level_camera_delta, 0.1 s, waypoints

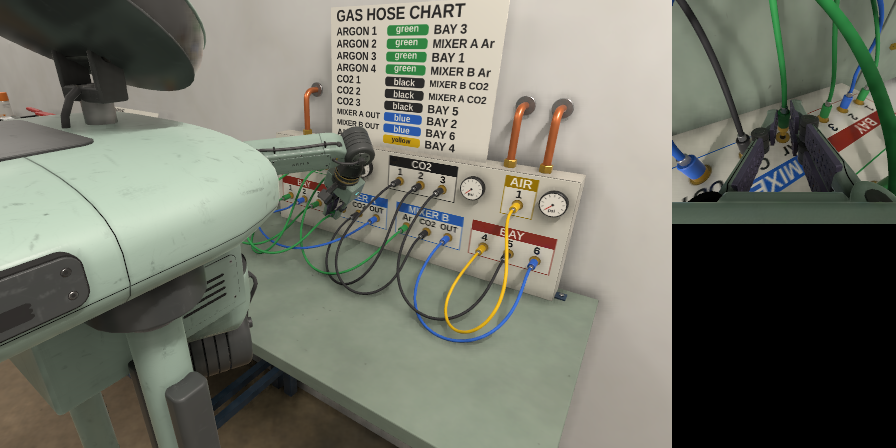R -8 420 1027, -21 82 53, -71 -50 50, 15. Base. Camera 519, 0 41 91, 100 1 0

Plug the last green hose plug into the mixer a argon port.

R505500505499502501485 B500500500
